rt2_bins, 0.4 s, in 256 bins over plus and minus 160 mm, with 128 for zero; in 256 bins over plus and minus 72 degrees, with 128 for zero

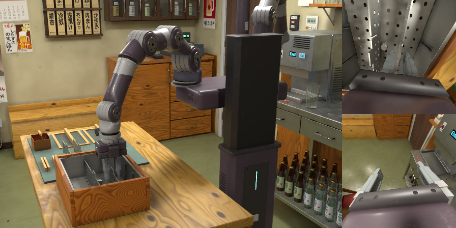R 370 -446 1181, 84 -22 -50, -11 -96 24, 94. L -193 594 900, 0 0 -100, 0 -100 0, 26. Base. Camera -1387 914 1464, 88 -40 -28, -41 -91 0

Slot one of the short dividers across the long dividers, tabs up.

0 128 128 128 128 128 128 0 132 130 152 128 128 128 183 128 128 128
